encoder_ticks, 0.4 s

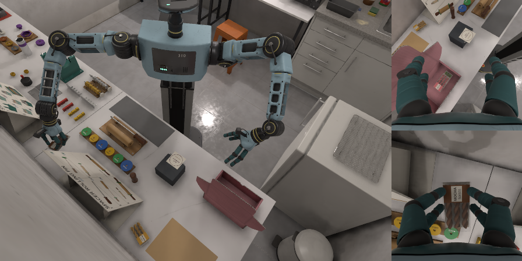R joints 83 93 -112 90 -97 44 -66, 407 -578 128, 28 -11 -95, -37 -93 0, 36, tips 19 -27 129, 19 26 130, -19 34 131, -19 -33 131. L joints -32 142 -3 97 9 56 151, 472 275 322, 6 -63 -78, -100 0 -7, 112, tips 19 66 131, 19 -66 131, -19 -66 131, -19 66 131. Torso joints 811. Base. Camera 986 88 1253, -54 3 -84, -5 100 7
2990,3108,773,3075,939,2551,1293,36,19,-27,129,19,26,130,-19,34,131,-19,-33,131,1690,3661,2011,3151,2152,2689,3764,112,19,66,131,19,-66,131,-19,-66,131,-19,66,131,811,0,0,2048

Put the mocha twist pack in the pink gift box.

3062,3222,747,3351,833,2607,1290,21,19,-21,128,19,15,127,-19,14,126,-19,-13,126,1688,3661,2012,3150,2152,2688,3764,112,19,66,131,19,-66,131,-19,-66,131,-19,66,131,811,0,0,2048
